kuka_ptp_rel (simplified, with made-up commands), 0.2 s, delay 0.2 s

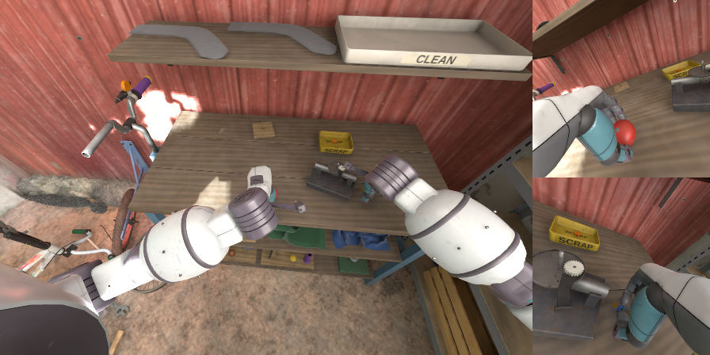R joints 59 42 -55 113 17 -90 78, 685 -192 813, 1 1 -100, 91 -42 0, 5, tips 24 39 133, 27 74 136, 8 54 93. L joints 32 33 -42 134 -16 -94 75, 560 132 858, 29 -5 -95, -86 -45 -24, 50, tips 22 -22 153, 34 -92 154, 9 -93 154. Torso joints 482. Base. Camera 186 22 1438, 59 18 -79, 29 -96 0

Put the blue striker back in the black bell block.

R: GRIP(1.3)
R: SET_thumb({thumb_x 0.9, thumb_y -1.2, thumb_z -1.5})
R: SET_index({index_x 0.9, index_y 1.3, index_z -1.3})
L: GRIP(35.5)
